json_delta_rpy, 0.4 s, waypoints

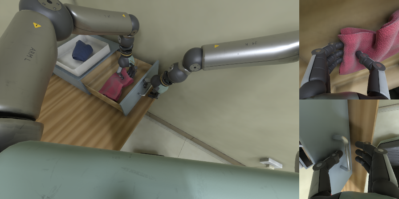R 506 53 68, 23 50 -83, -35 -76 -55, 32, tips 0 -26 145, 23 24 146, 0 24 147, -23 23 147. L 619 211 38, -13 14 -98, -66 73 19, 30, tips 0 26 145, 23 -22 146, 0 -22 146, -23 -22 146. Base. Camera 124 7 585, 52 6 -85, 11 -99 0

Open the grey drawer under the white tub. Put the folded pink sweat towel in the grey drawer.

{"right": {"position": {"x": -0.1, "y": 0.4, "z": 0.2}, "rotation": {"roll": 0.0, "pitch": 0.0, "yaw": -0.6}, "grip": 0.27, "thumb": {"thumb_x": 0.0, "thumb_y": -1.4, "thumb_z": 0.5}, "index": {"index_x": 0.0, "index_y": 0.1, "index_z": -0.1}, "middle": {"middle_x": 0.0, "middle_y": 0.5, "middle_z": 0.0}, "ring": {"ring_x": 0.0, "ring_y": -0.5, "ring_z": -0.3}}, "left": {"position": {"x": -4.6, "y": 5.0, "z": -2.2}, "rotation": {"roll": 2.5, "pitch": 2.1, "yaw": 0.1}, "grip": 0.00, "thumb": {"thumb_x": 0.0, "thumb_y": -35.2, "thumb_z": -16.1}, "index": {"index_x": 0.0, "index_y": 19.2, "index_z": -5.9}, "middle": {"middle_x": 0.0, "middle_y": 19.7, "middle_z": -5.9}, "ring": {"ring_x": 0.0, "ring_y": 19.6, "ring_z": -5.8}}, "base": {"forward": 0.1, "left": -0.1, "turn_left": 0.0}}
